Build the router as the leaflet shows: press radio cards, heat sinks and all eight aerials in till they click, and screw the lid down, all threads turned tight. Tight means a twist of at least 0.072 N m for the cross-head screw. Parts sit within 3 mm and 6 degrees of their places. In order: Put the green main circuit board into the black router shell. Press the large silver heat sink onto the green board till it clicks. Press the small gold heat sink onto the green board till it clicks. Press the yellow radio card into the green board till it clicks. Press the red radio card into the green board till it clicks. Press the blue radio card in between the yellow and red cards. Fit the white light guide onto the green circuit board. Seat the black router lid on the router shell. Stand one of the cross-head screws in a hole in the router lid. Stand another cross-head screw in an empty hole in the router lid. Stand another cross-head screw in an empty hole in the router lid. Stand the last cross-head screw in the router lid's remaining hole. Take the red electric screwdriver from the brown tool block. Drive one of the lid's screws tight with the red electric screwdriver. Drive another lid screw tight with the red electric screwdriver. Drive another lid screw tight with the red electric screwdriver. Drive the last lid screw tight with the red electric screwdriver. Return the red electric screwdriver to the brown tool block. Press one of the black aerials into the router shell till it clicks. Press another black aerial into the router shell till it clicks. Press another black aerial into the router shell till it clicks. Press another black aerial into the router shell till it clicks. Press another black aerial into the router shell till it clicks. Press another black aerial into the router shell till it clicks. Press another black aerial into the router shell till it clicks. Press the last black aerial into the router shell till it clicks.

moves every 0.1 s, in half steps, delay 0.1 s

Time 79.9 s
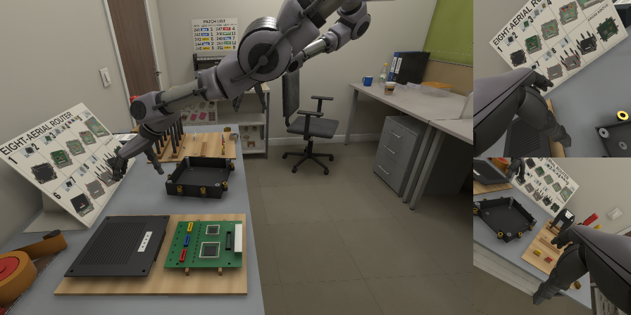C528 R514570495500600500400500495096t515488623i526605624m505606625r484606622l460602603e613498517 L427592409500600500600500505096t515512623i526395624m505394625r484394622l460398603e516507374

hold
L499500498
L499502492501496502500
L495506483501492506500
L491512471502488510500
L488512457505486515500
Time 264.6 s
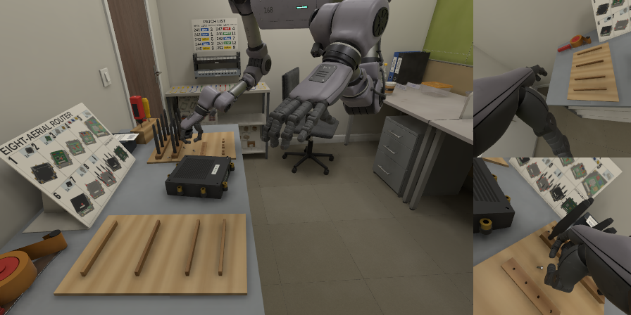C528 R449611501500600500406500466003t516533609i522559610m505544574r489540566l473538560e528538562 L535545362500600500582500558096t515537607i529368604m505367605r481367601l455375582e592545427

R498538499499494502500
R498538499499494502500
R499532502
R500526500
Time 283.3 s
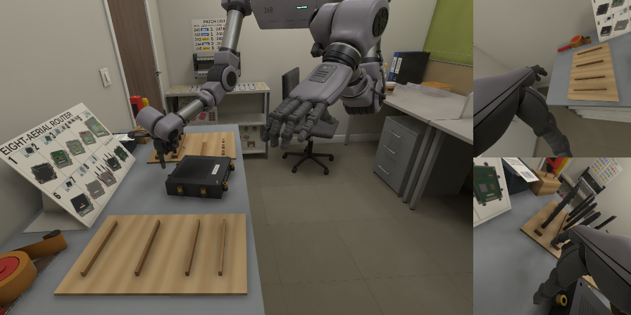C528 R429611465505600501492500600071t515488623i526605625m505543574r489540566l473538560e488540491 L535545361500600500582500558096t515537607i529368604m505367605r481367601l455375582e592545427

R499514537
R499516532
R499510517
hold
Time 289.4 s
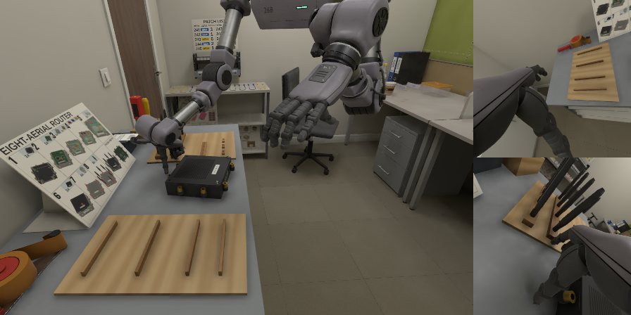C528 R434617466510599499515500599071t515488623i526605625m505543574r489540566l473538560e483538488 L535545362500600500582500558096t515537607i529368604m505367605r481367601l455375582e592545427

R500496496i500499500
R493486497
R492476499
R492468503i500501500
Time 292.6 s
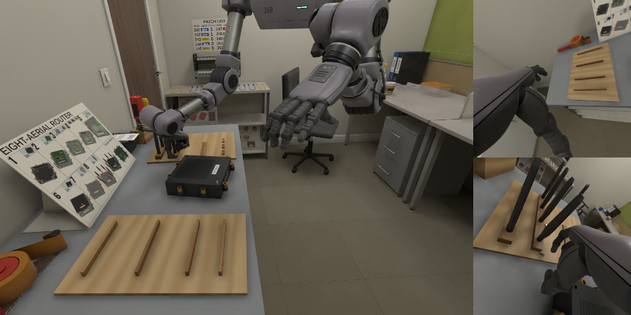C528 R437612475503600500534499594020t516522608i523571610m505543574r489540566l473538560e488544499 L535545362500600500582500558096t515537607i529368604m505367605r481367601l455375582e592545427

R502504510499504502500t500502500i500495500
R501506512500504500500t499503500i499495500
R500504511502504501500t499506500i499495500
R500504511501506503500t500503500i500495500
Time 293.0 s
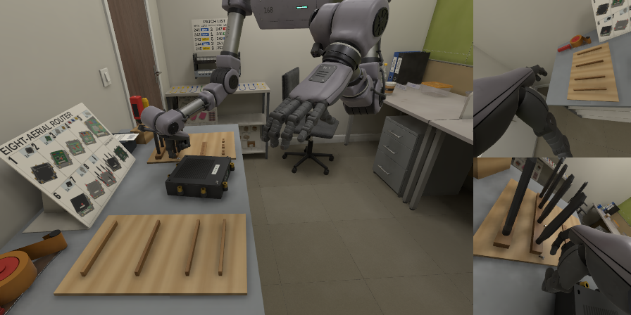C528 R438613477502600500537499593013t515526609i523565610m505543574r489540566l473538560e489544500 L535545362500600500582500558096t515537607i529368604m505367605r481367601l455375582e592545427

R501506512t500505500i499495500
R501506512499504502500t500501500
R500506511499504502500t500502500
R498506510502504501500t500502500
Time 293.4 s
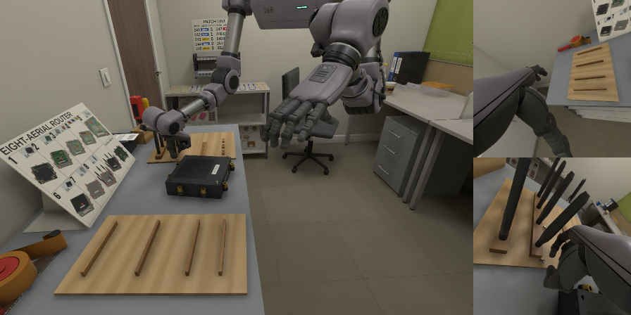C528 R438615480501600500540500591007t515530609i522560610m505543574r489540566l473538560e489545503 L535545362500600500582500558096t515537607i529368604m505367605r481367601l455375582e592545427

R500506511502504501500t500499500i500499500
R500506511499504502500t500502499i500497499m500500498r500500499l500500499
R500504509t500501500i500500499m500500499r500499500l500500501
Rt500502499i500499499r500500501l500500501
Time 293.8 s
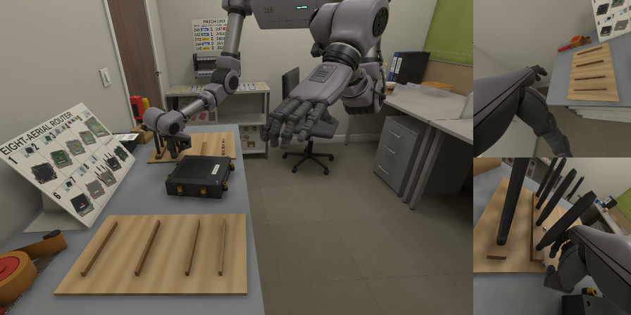C528 R438616482500600500543500590005t515531608i522558609m505544573r489540565l473538559e489545504 L535545362500600500582500558096t515537607i529368604m505367605r481367601l455375582e592545427

Rt500502500i500502500m500500501r500500501l500500501
Ri500501501
R500502500l500500499
R500512500502496501500
R501522498502494501500
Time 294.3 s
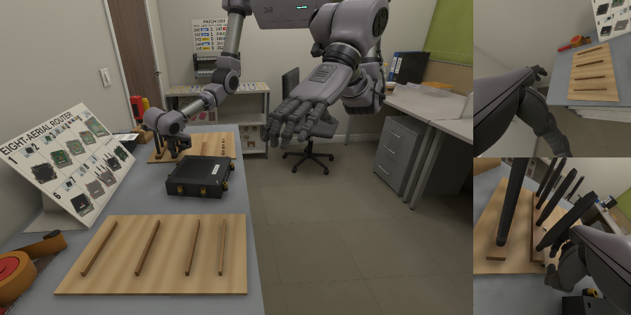C528 R437616482500600500542500591004t516533608i522560610m505544574r489540566l473538560e489545504 L535545362500600500582500558096t515537607i529368604m505367605r481367601l455375582e592545427

R503524499
R500520500500498500500
R500510500
R500502500t500501500i500498500
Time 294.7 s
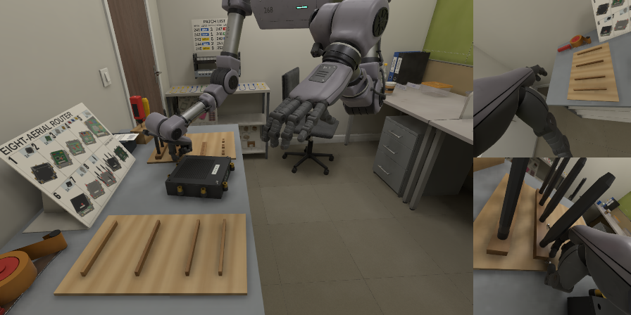C528 R438621482500600501540499592004t516533608i522560610m505544574r489540566l473538559e488545502 L535545362500600500582500558096t515537607i529368604m505367605r481367601l455375582e592545427

Rt500505500i500495500
Ri500495500
Ri500495500
Rt500503500i500495500
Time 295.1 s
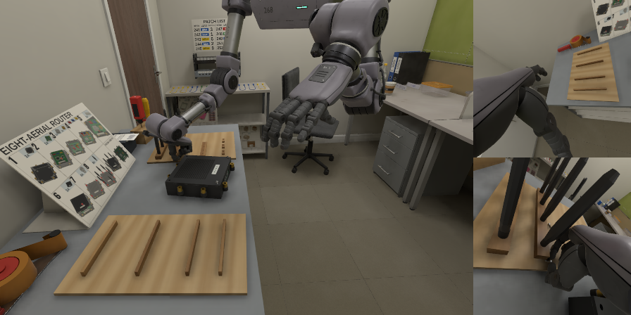C528 R438621482500600501540499592000t515537608i522556610m505544574r489540566l473538559e488545503 L535545362500600500582500558096t515537607i529368604m505367605r481367601l455375582e592545427

Rt500500499i500498498r500500499
Rt501502498i500497497m500500497r500500497l500500498
hold
Rt501504499i500496499m500500497r500500497l500500497
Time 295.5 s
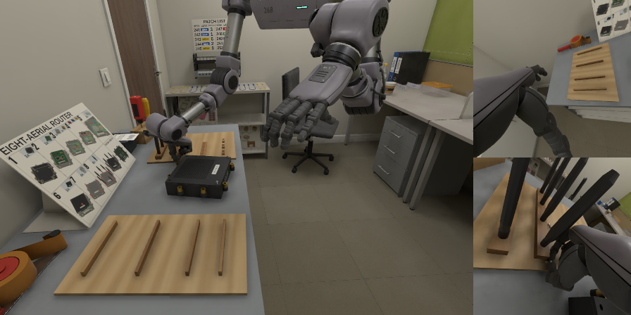C528 R438621482500600501540499592000t515536608i522554609m505544573r489540565l473538558e488545503 L535545362500600500582500558096t515537607i529368604m505367605r481367601l455375582e592545427

Rm500500497r500500497
Rm500500497r500500497l500500498
R500498500t501504498m500500497l500501498
R500492500m500500497r500501498
